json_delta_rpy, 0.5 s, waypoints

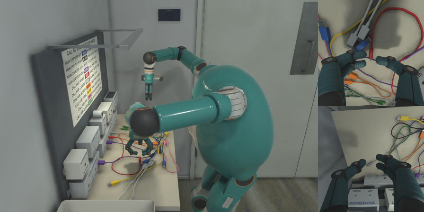R 361 -313 183, 4 0 -100, 0 100 0, 23, tips 0 -20 146, 12 19 146, -12 19 147. L 390 86 40, 1 -5 -100, 99 11 1, 19, tips 0 18 129, 12 -17 131, -12 -17 131. Base. Camera 284 1058 682, 1 -93 -38, -100 -1 -1

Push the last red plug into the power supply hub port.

{"right": {"position": {"x": 0.7, "y": 0.1, "z": -0.1}, "rotation": {"roll": 0.2, "pitch": -0.1, "yaw": 0.0}, "thumb": {"thumb_x": 0.0, "thumb_y": 0.7, "thumb_z": -0.6}, "index": {"index_x": 0.0, "index_y": 0.1, "index_z": -0.1}, "middle": {"middle_x": 0.0, "middle_y": -0.1, "middle_z": -0.1}}, "left": {"position": {"x": -7.9, "y": 4.9, "z": -4.1}, "rotation": {"roll": 0.6, "pitch": 9.6, "yaw": -0.5}, "thumb": {"thumb_x": 0.0, "thumb_y": 0.1, "thumb_z": 0.0}, "index": {"index_x": 0.0, "index_y": 0.5, "index_z": -0.1}, "middle": {"middle_x": 0.0, "middle_y": -0.1, "middle_z": 0.5}}, "base": {"forward": 0.3, "left": 0.0, "turn_left": 0.0}}
